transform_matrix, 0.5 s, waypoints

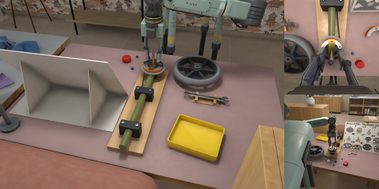R 557 -298 921, 0 0 -100, -32 -95 0, 36. Base. Camera 1403 -389 1459, -75 4 -66, 7 100 -3
matrix: 0.946 -0.325 -0.005 0.557 -0.325 -0.946 0.000 -0.298 -0.005 0.001 -1.000 0.921; gripper: 0.036
base: 0.000 0.000 0.000

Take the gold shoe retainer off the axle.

matrix: 0.945 -0.326 -0.002 0.557 -0.326 -0.945 -0.002 -0.298 -0.001 0.002 -1.000 0.891
